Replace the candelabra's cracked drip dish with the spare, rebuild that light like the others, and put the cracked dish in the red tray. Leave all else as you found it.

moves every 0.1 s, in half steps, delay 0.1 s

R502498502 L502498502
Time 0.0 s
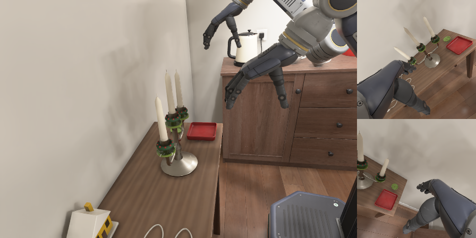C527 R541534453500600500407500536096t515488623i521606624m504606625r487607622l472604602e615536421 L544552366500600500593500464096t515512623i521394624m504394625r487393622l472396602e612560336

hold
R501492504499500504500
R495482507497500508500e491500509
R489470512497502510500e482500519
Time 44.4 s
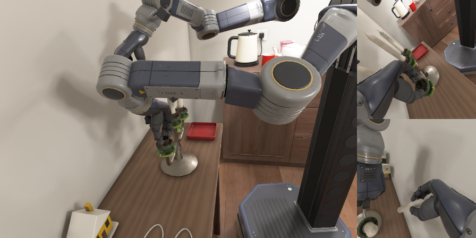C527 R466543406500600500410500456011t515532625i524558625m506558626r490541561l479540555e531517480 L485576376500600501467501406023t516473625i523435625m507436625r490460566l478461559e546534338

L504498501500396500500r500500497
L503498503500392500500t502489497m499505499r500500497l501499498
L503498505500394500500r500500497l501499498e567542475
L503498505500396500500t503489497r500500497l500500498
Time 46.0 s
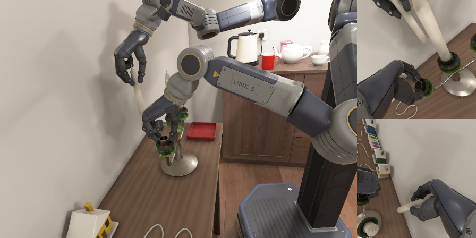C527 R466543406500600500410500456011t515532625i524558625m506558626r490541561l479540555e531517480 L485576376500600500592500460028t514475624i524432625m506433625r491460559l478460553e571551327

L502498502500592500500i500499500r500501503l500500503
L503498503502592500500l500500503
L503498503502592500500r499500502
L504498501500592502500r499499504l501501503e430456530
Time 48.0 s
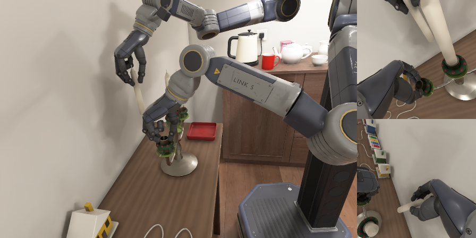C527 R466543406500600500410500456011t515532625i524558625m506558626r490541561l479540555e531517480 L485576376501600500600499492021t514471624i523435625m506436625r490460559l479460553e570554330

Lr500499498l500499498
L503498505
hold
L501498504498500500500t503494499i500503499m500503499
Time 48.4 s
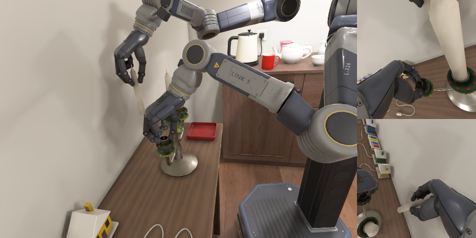C527 R466543406500600500410500456011t515532625i524558625m506558626r490541561l479540555e531517480 L485576376500600501599500513021t514472624i523435625m506437625r490459556l478459551e567555332

L501498506498498500500t500499500i500501500m500501500r500500501l500500501
L503498507500512502500t500501500i500499500m500499500
L503498505500548500500t500502500i500497500m500497500
L503500505500580500500t501502500i500497500
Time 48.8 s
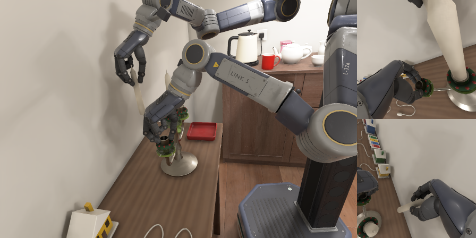C527 R466543406500600500410500456011t515532625i524558625m506558626r490541561l479540555e531517480 L485576376500600500599500510023t513473625i523435625m506436625r490459557l478459552e568555332

L502498500500590500500t500502500i500499500e514476472
L502498498500590500500m500499500
L502498500500590502500t500501500i499500500m500498500r500501502l500501501
L502498502502592502500t501500500i500499500r500500504
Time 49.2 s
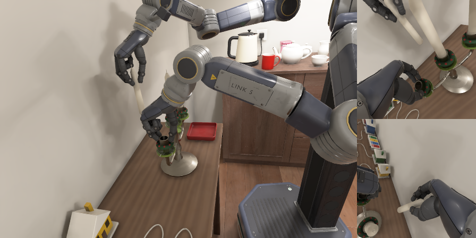C527 R466543406500600500410500456011t515532625i524558625m506558626r490541561l479540555e531517480 L485576376501600500586499449027t514475624i523433625m506433625r490459557l478459552e571551327

L502498502500592500500r500501503l501502503
L502498502500592500500r499499504l501501502
L502498502500592500500r500500504l501501506
L502498502500592500500t501494500i500504500m500505500r500501505e427446536
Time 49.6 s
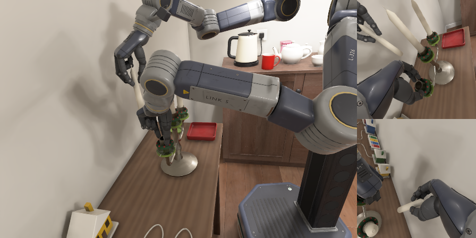C527 R466543406500600500410500456011t515532625i524558625m506558626r490541561l479540555e531517480 L485576376500600500533500406029t514475624i523432625m506431625r490459561l478461554e561544329

L503498503500592500500
L503496503500576502500t500499500i500504500m500505500r500500502
L503498503502538502500t499498499i500499500m500501500
L502500502500492500500t499492498i500501500m500501499r500500499
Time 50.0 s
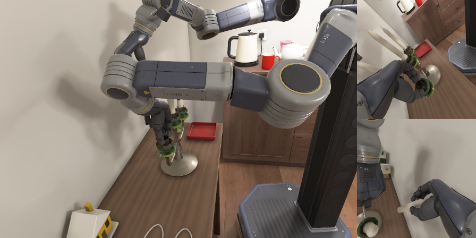C527 R466543406500600500410500456011t515532625i524558625m506558626r490541561l479540555e531517480 L485576376500600500469500405023t516474625i523435625m506436626r490460566l479461559e547534337

L502500500498440500500t500488497i500503499m500503498r500500497l500500498
L504500501498404500500t500487497i500504499m500504498l501500497e572548448
L506498501500392500500t502487497i499505499r500500497
L503498503500394500500t503488497m499505498r500500497l501499497
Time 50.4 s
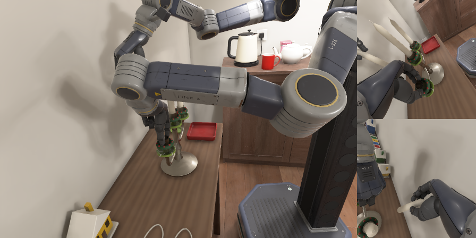C527 R466543406500600500410500456011t515532625i524558625m506558626r490541561l479540555e531517480 L485576376500600500505500400021t514472624i524435625m507436625r490460564l479461557e555540331

L503498505500396502500r500500497e564538477
L503498505500396502500t504489497r500500497l500500498e549544498
L503498505500396500500r500500497l500500498
L503498505500396500500e509538524
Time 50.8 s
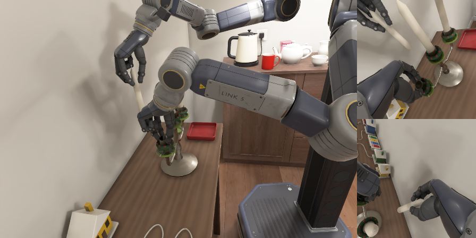C527 R466543406500600500410500456011t515532625i524558625m506558626r490541561l479540555e531517480 L485576376500600500575500434021t514471624i523435625m506436625r490460560l479460554e569550327

L503498505498396502500r500499498l500499498
L501498504498402502500t503492498i500503499m500504499
L501498504500440502500t501498500i500501500m500501500r500500501l500500501
L501498504498486500500t500501500i500499500m500499500
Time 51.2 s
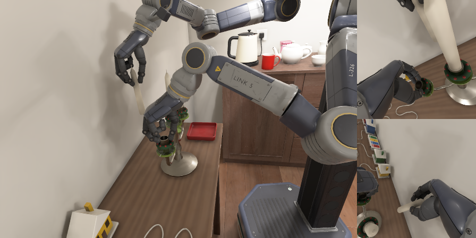C527 R466543406500600500410500456011t515532625i524558625m506558626r490541561l479540555e531517480 L485576376500600500600500505021t514472624i523435625m506436625r490459558l479459552e569556333

L501498504498538500500t500502500i500497500m500498500e508488483
L502498502498576500500t500502500i500497500m500497500
L504500499500588500500
L502498498500590500500
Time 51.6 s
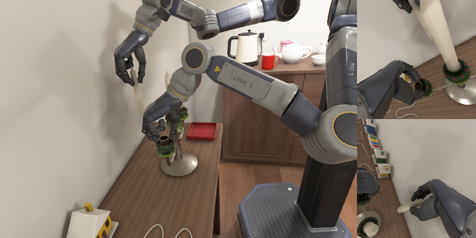C527 R466543406500600500410500456011t515532625i524558625m506558626r490541561l479540555e531517480 L485576376500600500599500484026t514474624i524433625m506434625r491460559l479460554e570555331

L500498500500592500500t501501500i500499500r500500502l500500501
L502498502500592500500m500499500l501502503
L502498502500592502500m501499500
L502498502502592502500r500500502l500501503
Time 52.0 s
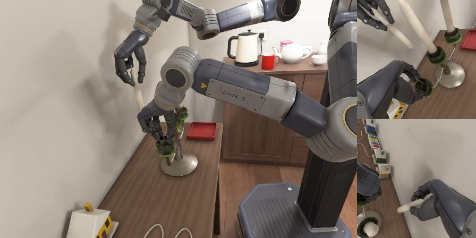C527 R466543406500600500410500456011t515532625i524558625m506558626r490541561l479540555e531517480 L485576376501600500566499425028t514475624i524432626m506432625r491460561l479461555e567550328

L503498503502592500500l500500502e434452521
L503498503500592500500t500495500i500505500m500505500r499500504l500499503
L502498502500592500500
L502496502500582500500t500495500i500506500m500505500
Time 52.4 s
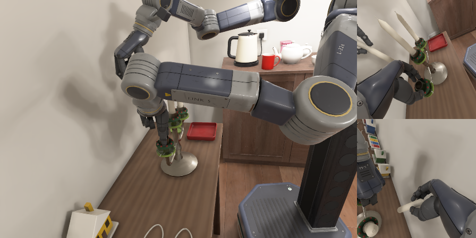C527 R466543406500600500410500456011t515532625i524558625m506558626r490541561l479540555e531517480 L485576376500600500502500400027t515474624i524432626m506433625r490460563l479461558e554540332

L503496503500546502500t500497499i500501499m500500499r500500501
L503498503500502502500t500493498i499503499m500501499r500500499l500500499
L504500501498450500500t500489497i499504499m500502499r500500497l500500497e535522471
L504500501498410500500t500493498i500502499m500501499l501500497
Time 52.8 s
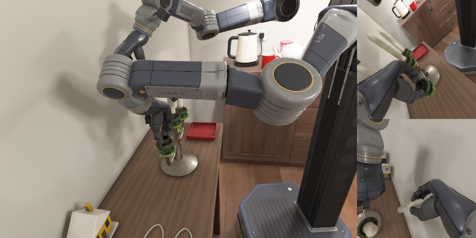C527 R466543406500600500410500456011t515532625i524558625m506558626r490541561l479540555e531517480 L485576376500600501468501405023t515473625i524436625m506436625r490460565l479461559e547535338

L503498503500394500500t501495499m500501500r500500497
L503498503500392500500t502495499r500500497l501499498e577550465
L503498503500394502500t503493499i499503500m500503500l500500498
L503498505500396502500t503492498i499504499m500504498r500500497l500500498
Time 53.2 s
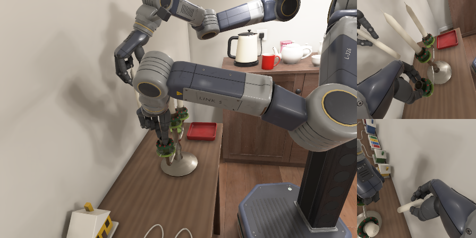C527 R466543406500600500410500456011t515532625i524558625m506558626r490541561l479540555e531517480 L485576376501600500540499408022t514472624i524435625m506435625r490460562l479460556e563545328

L503498505500398500500t503490498l500500498
L503500505500400500500t503489497i499505498m500505498r500499497l500499498e513520507
L503498505500400502500i499504499l500499498
L501498504498400502500
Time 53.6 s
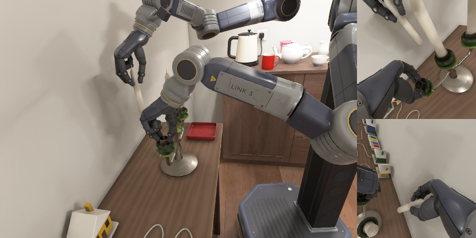C527 R466543406500600500410500456011t515532625i524558625m506558626r490541561l479540555e531517480 L485576376501600500593500463021t514472624i524436625m506436624r490460559l478460553e571552328

L501498504500428502500i499505499r500499499l500499498
L501496504500470502500
L502498502498494500500
Lt504490498r500499499
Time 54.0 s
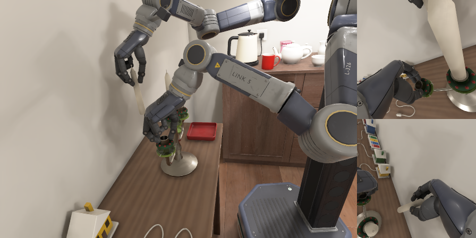C527 R466543406500600500410500456011t515532625i524558625m506558626r490541561l479540555e531517480 L485576376499600501599501513021t514472624i523436625m506436625r490459557l478459551e568555332

Lt504491498i500504499m499504499
L501498504498500500500t501496499i500502499m500502499
Lt499500500i500499500m500499500r500501501
L501498504500524500500t499501500i500498500m501498500
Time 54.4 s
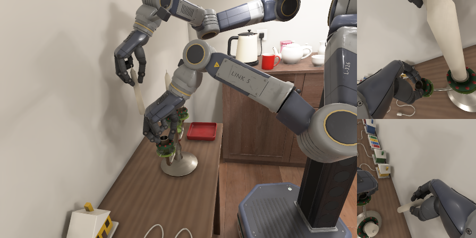C527 R466543406500600500410500456011t515532625i524558625m506558626r490541561l479540555e531517480 L485576376500600500599500513021t514472624i524436625m506436625r490458556l478459551e567555332

L503498503500564500500t500502500i500497500m500497500e522486472
L504498501500586500500m500498500
L502498498500590500500
L500498498500590500500r500500502l500501501
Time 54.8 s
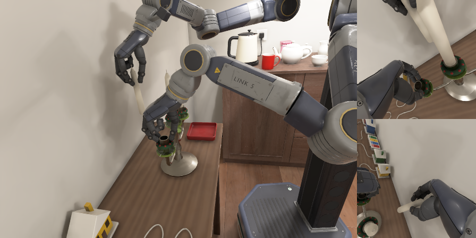C527 R466543406500600500410500456011t515532625i524558625m506558626r490541561l479540555e531517480 L485576377500600500597500474027t514474624i524433625m506433625r490459557l478459551e571552328

L500498500500590500500t501500500i500499500m500499500r500501504l500501503
L502498502500592500500l501503504
L503498503500592500500t501501500r500500506l501501505
L503498503502592500500r500500504
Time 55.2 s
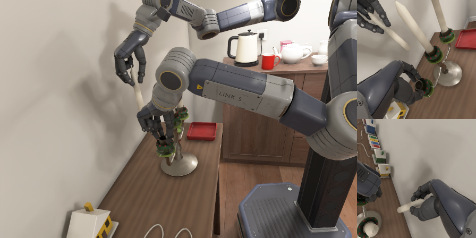C527 R466543406500600500410500456011t515532625i524558625m506558626r490541561l479540555e531517480 L485576376501600499558499418028t514475624i524432625m506432625r490460560l478460554e566547327

L503498503502592500500t501499500m500501500r500500504l500500505e432454531
L502498502500592502500t500495500i500504500m500504500l500500503
L502498502500590502500
L503498503500562500500t500501500m500504500
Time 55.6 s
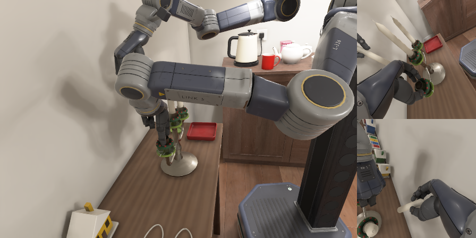C527 R466543406500600500410500456011t515532625i524558625m506558626r490541561l479540555e531517480 L485576376500600500491500400026t515474624i524433625m506433625r490460565l478461559e552538333

L503498503500522500500t500501500i500504500m500504500
L504500501498470500500t500495499i499500500m500501500
L502500500498422500500t500489498i499502499m500501499r500500498l501500498e557536453
L504500499500398502500t501486497i499503499m500502499r500500497
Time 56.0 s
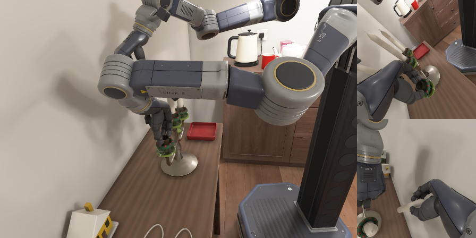C527 R466543406500600500410500456011t515532625i524558625m506558626r490541561l479540555e531517480 L485576376500600500474500403023t515475625i524436625m506437625r490460566l478461559e548535336

L504498501500392502500t503488497i500505499m500503498l501500497
L503498503500392500500m500505498r500500497e572542470
L503498505500394500500t504490498i499507498r500500497l501500498
L505498507500396500500r500500497l500500498e542548507
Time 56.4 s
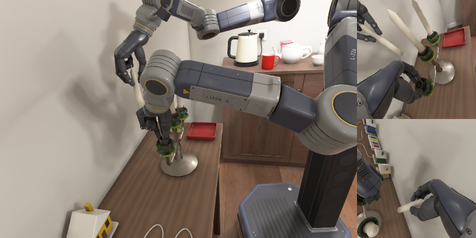C527 R466543406500600500410500456011t515532625i524558625m506558626r490541561l479540555e531517480 L485576376500600500551499414021t513471624i524435625m507436625r490460562l479461556e565545327

L503498505500396502500r500500497l500500498
L503498505500396502500
L503498505500394502500t505489498r499499497l500499498
L503498505500414502500t502494499i500503499m500502499r500500499l500500499
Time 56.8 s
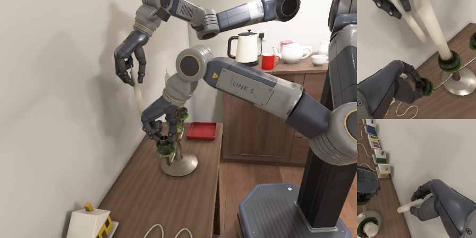C527 R466543406500600500410500456011t515532625i524558625m506558626r490541561l479540555e531517480 L485576376501600500597499475021t513472624i524436625m507436624r491460559l479461554e571554329

L503496507500456502500t499500500i500501500m500501500r500500501l500500501
L501496506500508500500t500502500i500499500m500499500
L501498504500556500500t501503500i500497500m500497500
L503498503498582500500e521482470
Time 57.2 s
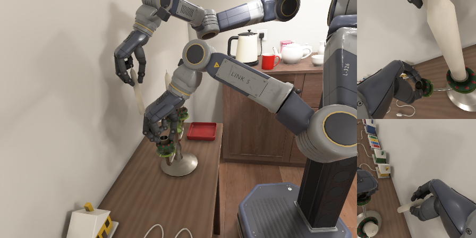C527 R466543406500600500410500456011t515532625i524558625m506558626r490541561l479540555e531517480 L485576376500600500600500508023t512473625i524435625m507435625r491460559l479460554e568556333

L504498501500590502500
L502498500500592500500t500501500r500500501
L500498500500592500500m500499500r500500502l500500502
L502498502500592500500t501500500l500500503
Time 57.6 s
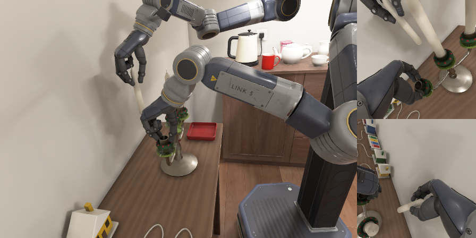C527 R466543406500600500410500456011t515532625i524558625m506558626r490541561l479540555e531517480 L485576376500600500584499446028t513475625i524432625m507433625r491460560l479460554e570551328

L502498502502590500500i500499500r500500502
L502498502502592500500r500500502
L503498503500592502500t501500500m500499500r500500502l500500502e433454527
L503498503500592502500t501494500i500504500m500504500r499500504l501501503
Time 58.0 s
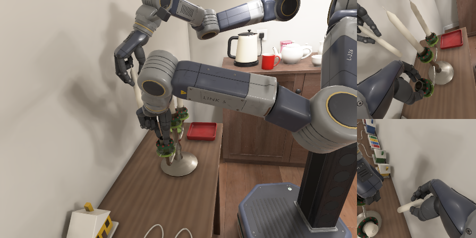C527 R466543406500600500410500456011t515532625i524558625m506558626r490541561l479540555e531517480 L485576376501600500529500404029t514475625i524432625m507432625r491460562l478460557e560544330

L502498500500590500500
L502496502500568500500t500497500i500504500m500504500r500500502
L503498505500532500500
L503500503500482502500t499493498r500500499l500499499e511506488
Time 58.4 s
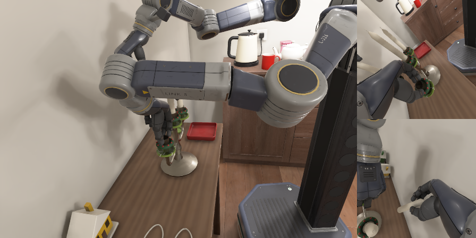C527 R466543406500600500410500456011t515532625i524558625m506558626r490541561l479540555e531517480 L485576376500600500468501405023t516473625i524435625m507435625r490460566l479461560e546535338

L504500501498430502500t499488497i499502499m499502499r500500497l500500498
L504500501500400500500t500488497i499503499m499503499l501500497
L503498503500392500500t503489497i499504499r500500497l501500497e579550457
L503498503500392500500t504489497m500505498r500500497
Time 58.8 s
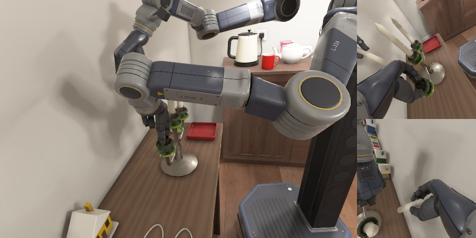C527 R466543406500600500410500456011t515532625i524558625m506558626r490541561l479540555e531517480 L485576376500600500508500400021t513472624i524435625m506435625r490460564l479461558e556541331

L503498505500396502500i499505499r500500497l501500497
L503498505500398502500r500500497
L503498505500400500500r500500497l500500498e525522499
L501498504500400500500r500499497l500500498
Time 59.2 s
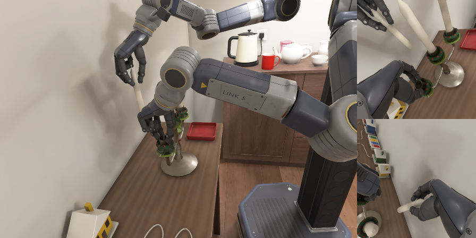C527 R466543406500600500410500456011t515532625i524558625m506558626r490541561l479540555e531517480 L485576376500600500577500437021t514472624i523436625m506436625r490460560l480461555e570550327

L501498504500400502500
L501498504498408502500l500499498
L501498504498444502500
Lr499499499l500499499
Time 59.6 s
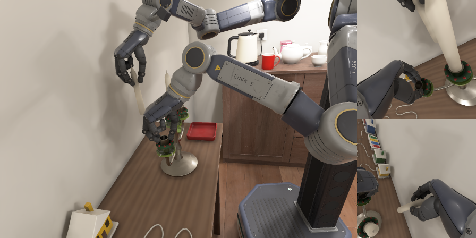C527 R466543406500600500410500456011t515532625i524558625m506558626r490541561l479540555e531517480 L485576376500600501600500505021t515471624i523435625m506436625r491460557l479461552e568554331

L502498500498496500500
hold
Lr500498499l500499499
Lt500493499i500504499m500503499r500499500l500499500
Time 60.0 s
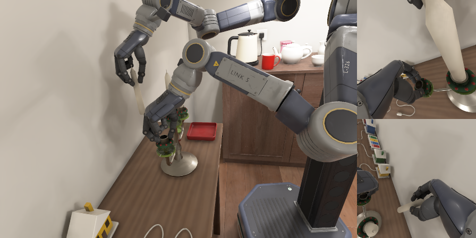C527 R466543406500600500410500456011t515532625i524558625m506558626r490541561l479540555e531517480 L485576376500600500599500514021t516471624i523435625m506436624r490459557l479460552e567554332

Lt500498500i500501500m500501500l500500501
L504498501500508500500t500501500i500499500m500499500r500501500l500501501
L504500501500544500500t500502500i500497500m500498500r500501500e517490479
L503500503500580498500t500502500m500497500
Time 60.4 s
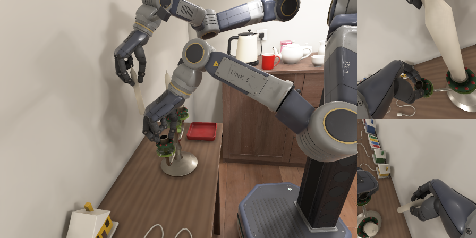C527 R466543406500600500410500456011t515532625i524558625m506558626r490541561l479540555e531517480 L485576376500600500599500511023t516473625i524434626m506435625r490458557l478459552e567554332

L502498500500594500500i500498500
L502498500502598500500
L502498500502600500500r500500501
L500496502502590502500r500500503l501500502
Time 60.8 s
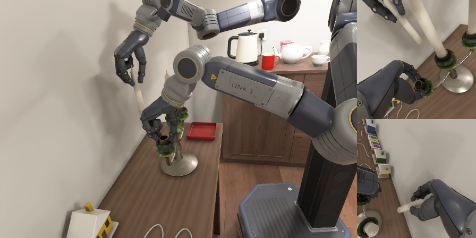C527 R466543406500600500410500456011t515532625i524558625m506558626r490541561l479540555e531517480 L485576376501600500585499448027t516474625i524432625m506433625r490459557l478460552e570550326

L501498504502552502500m500499500r500500504l501500503
Lt499494500i500505500m500504501r500501508l501501507
L504500501
Lt499500500i500506500m500505500
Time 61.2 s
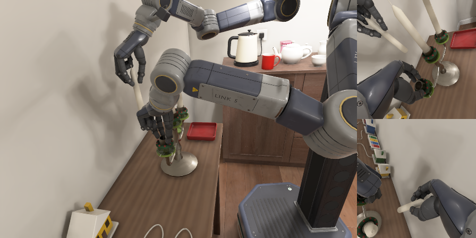C527 R466543406500600500410500456011t515532625i524558625m506558626r490541561l479540555e531517480 L485576376500600500556500417026t516474625i524433626m506433625r490459562l479460556e566547327

Lt500496499i500501500m500501499
L502500502500490500500t501491497i499502499m500502498r500500499l500500499
L502498502498462500500t502485496i499503498m500503498r500500497l500500497e516504493
L502498502498434500500i499505498m500505498l501500497
